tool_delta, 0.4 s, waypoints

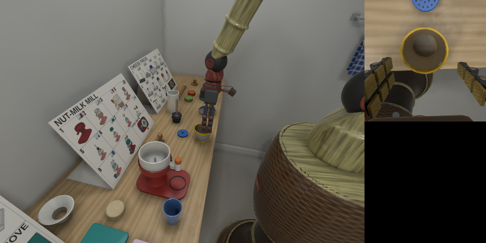R 134 472 675, 1 100 0, 25 0 97, 104. Base. Camera 574, 2 57 82, 100 -3 0

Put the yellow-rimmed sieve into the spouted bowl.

R515499514500500500499 B500500500
